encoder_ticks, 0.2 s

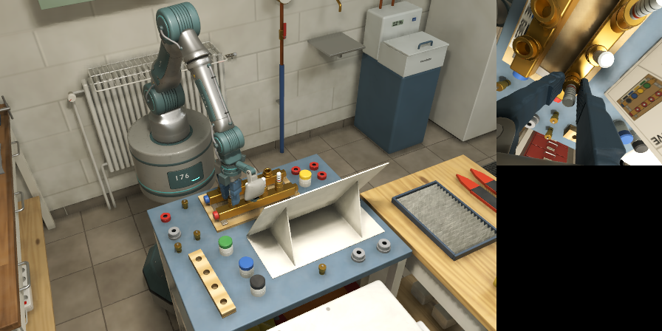R joints -9 28 120 1 33 77, 485 74 950, 0 1 -100, 94 35 0, 26. Torso joints 226. Base. Camera 1512 -313 1973, -72 31 -63, 43 90 -5
1946,2361,3411,2058,2420,2930,26,226,0,0,2048

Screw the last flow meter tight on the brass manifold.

1950,2361,3411,2044,2419,3262,15,226,0,0,2048
